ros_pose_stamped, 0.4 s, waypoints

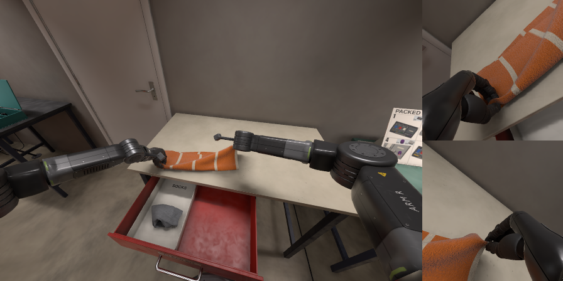R 644 -151 227, 26 -7 -96, 93 -26 27, 0, tips 15 45 125, 22 56 127, 5 42 123, -12 47 122, -28 49 109. L 569 241 169, 1 -1 -100, -97 23 -1, 2, tips 18 -43 123, 22 -61 124, 8 -59 127, -12 -53 122, -28 -56 109. Base. Camera 95 -1 712, 78 -1 -63, -2 -100 0
right_pose: {position: {x: 0.6439, y: -0.1507, z: 0.2271}, orientation: {x: 0.789, y: 0.599, z: 0.083, w: 0.108}}
right_gripper: {position: 0.0000}
right_thumb: {thumb_x: 0.0154, thumb_y: 0.0451, thumb_z: 0.1247}
right_index: {index_x: 0.0220, index_y: 0.0557, index_z: 0.1270}
right_middle: {middle_x: 0.0050, middle_y: 0.0424, middle_z: 0.1229}
right_ring: {ring_x: -0.0123, ring_y: 0.0469, ring_z: 0.1216}
right_little: {little_x: -0.0277, little_y: 0.0490, little_z: 0.1095}
left_pose: {position: {x: 0.5694, y: 0.2412, z: 0.1694}, orientation: {x: -0.621, y: 0.784, z: -0.004, w: 0.000}}
left_gripper: {position: 0.0023}
left_thumb: {thumb_x: 0.0176, thumb_y: -0.0427, thumb_z: 0.1232}
left_index: {index_x: 0.0220, index_y: -0.0610, index_z: 0.1243}
left_middle: {middle_x: 0.0075, middle_y: -0.0588, middle_z: 0.1275}
left_ring: {ring_x: -0.0125, ring_y: -0.0530, ring_z: 0.1218}
left_little: {little_x: -0.0280, little_y: -0.0555, little_z: 0.1091}
base: {forward: 0.0000, left: 0.0000, turn_left: 0.000}

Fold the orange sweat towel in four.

right_pose: {position: {x: 0.6489, y: -0.1486, z: 0.2277}, orientation: {x: 0.785, y: 0.604, z: 0.086, w: 0.110}}
right_thumb: {thumb_x: 0.0208, thumb_y: 0.0877, thumb_z: 0.0983}
right_index: {index_x: 0.0185, index_y: 0.0266, index_z: 0.1128}
right_middle: {middle_x: 0.0050, middle_y: 0.0355, middle_z: 0.1182}
right_ring: {ring_x: -0.0123, ring_y: 0.0472, ring_z: 0.1216}
right_little: {little_x: -0.0276, little_y: 0.0495, little_z: 0.1095}
left_pose: {position: {x: 0.5683, y: 0.2421, z: 0.1645}, orientation: {x: -0.622, y: 0.783, z: 0.001, w: -0.003}}
left_gripper: {position: 0.0000}
left_thumb: {thumb_x: 0.0212, thumb_y: -0.0791, thumb_z: 0.1006}
left_index: {index_x: 0.0198, index_y: -0.0428, index_z: 0.1167}
left_middle: {middle_x: 0.0046, middle_y: -0.0418, middle_z: 0.1193}
left_ring: {ring_x: -0.0125, ring_y: -0.0534, ring_z: 0.1218}
